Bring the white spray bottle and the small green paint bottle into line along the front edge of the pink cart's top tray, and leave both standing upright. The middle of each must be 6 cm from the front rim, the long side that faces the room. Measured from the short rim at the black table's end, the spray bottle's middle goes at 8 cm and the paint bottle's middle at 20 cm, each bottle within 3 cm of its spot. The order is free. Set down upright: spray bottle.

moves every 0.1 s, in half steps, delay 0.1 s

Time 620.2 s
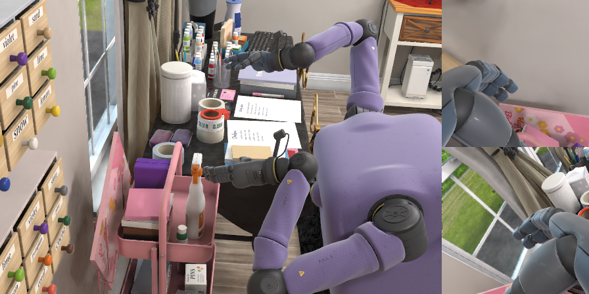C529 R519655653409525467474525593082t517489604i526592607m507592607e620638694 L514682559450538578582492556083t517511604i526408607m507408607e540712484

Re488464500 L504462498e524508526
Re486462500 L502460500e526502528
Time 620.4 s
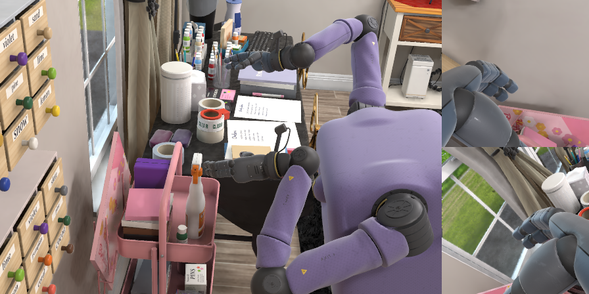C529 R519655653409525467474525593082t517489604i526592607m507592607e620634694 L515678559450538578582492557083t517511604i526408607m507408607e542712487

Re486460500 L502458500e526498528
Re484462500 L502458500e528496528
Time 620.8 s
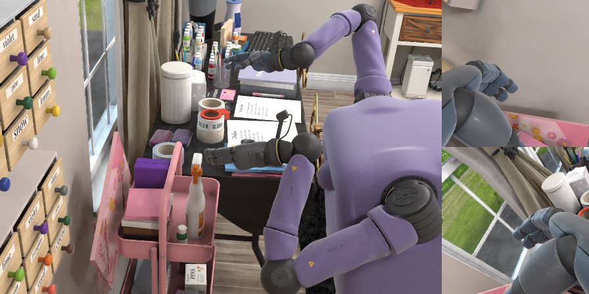C529 R519655653409525467474525593082t517489604i526592607m507592607e618626694 L515669559450538578582492557083t517511604i526408607m507408607e548711493

Re484470500 L502466500e524496532
R502496500e486474500 L500470500e524500532
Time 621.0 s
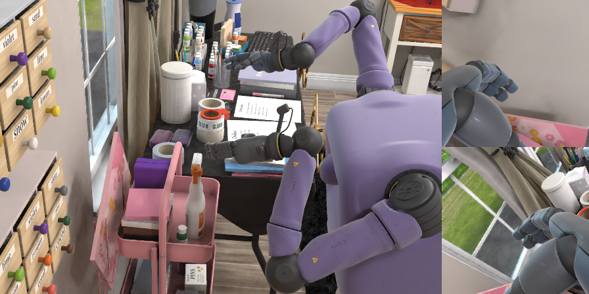C529 R519655653409525467474525593082t517489604i526592607m507592607e616622694 L514665559450538578582492557083t517511604i526408607m507408607e551710497

Re488480500 L500476498e522504534
L502482498e518508534
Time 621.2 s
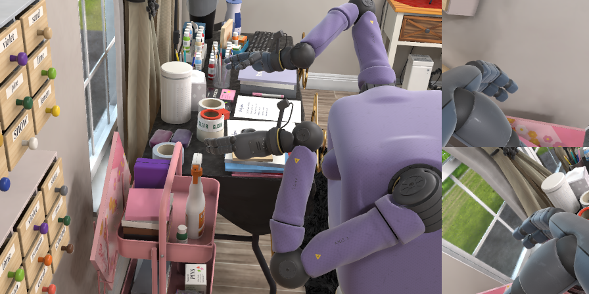C529 R519655654409525467474526593082t517489604i526592607m507592607e615620695 L514663559450538578582492557083t517511604i526408607m507408607e553710501

R504496498 L502488498e516514536
L500494498e512514530
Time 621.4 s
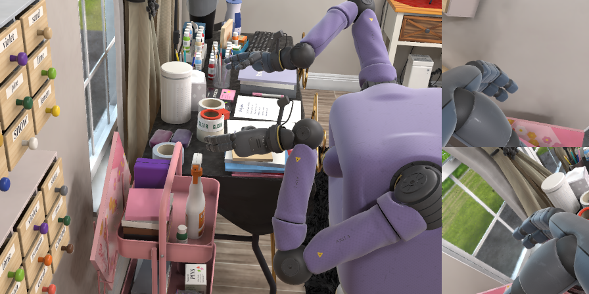C529 R519655654409525467474525593082t517489604i526592607m507592607e615620695 L514662559450538578582492557083t517511604i526408607m507408607e555712505

hold
hold
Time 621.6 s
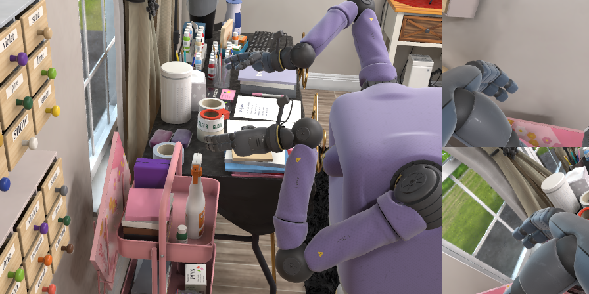C529 R519655654409525467474526593082t517489604i526592607m507592607e615620695 L514662559450538578582492557083t517511604i526408607m507408607e556713506

L504496498
hold
hold
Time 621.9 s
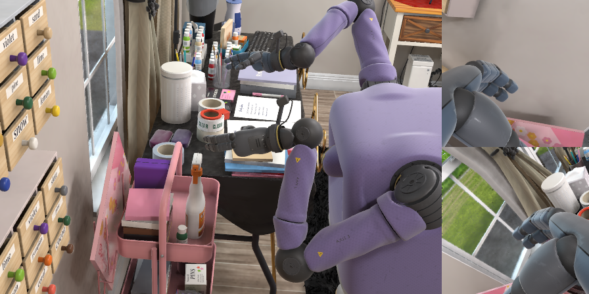C529 R519655654409525467474526593082t517489604i526592607m507592607e615620695 L514662559450538578582492557083t517511604i526408607m507408607e556713506

R502498498498500500500
R504502500492500498500
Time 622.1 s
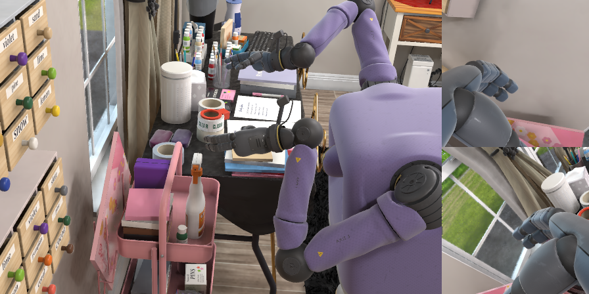C529 R519655654409525467474526593082t517489604i526592607m507592607e615620695 L514662559450538578582492557083t517511604i526408607m507408607e556713506

R506508500486500496500e502504504
R506512502480500494500e506506506
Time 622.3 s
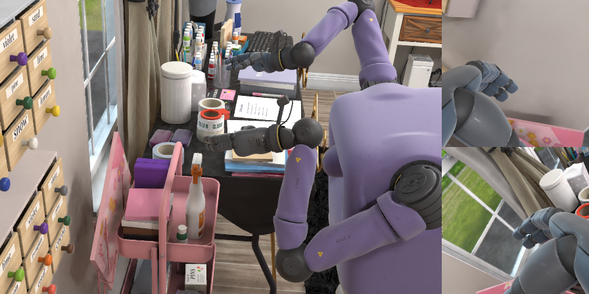C529 R519656654409525466474531591082t517489604i526592607m507592607e616620695 L514662559450538578582493557083t517511604i526408607m507408607e556713506

R508518500474500490500e508512510
R510522500466502488500e510520514
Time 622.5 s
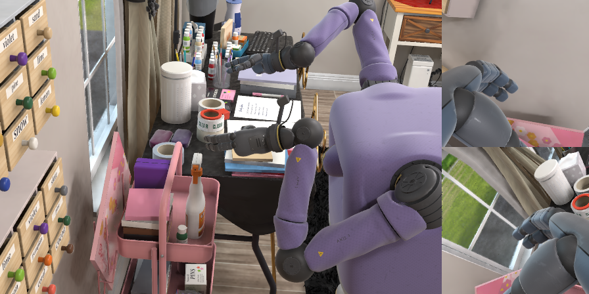C529 R520659654410524464475541588082t517489604i526592607m507592607e617622697 L514662559450538578582493557083t517511604i526408607m507408607e556713506

R512522496458502489500e512522516
R512524492450500489500e514526518
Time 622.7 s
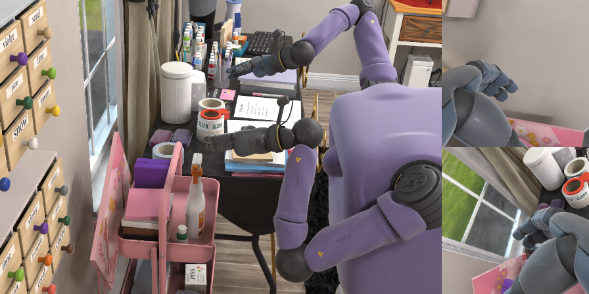C529 R521661654411522461478555581082t517489604i526592607m507592607e618625698 L514662559450538578582492557083t517511604i526408607m507408607e556713506

R514522486444500489500e514532520
R514520480438500489500e514536520
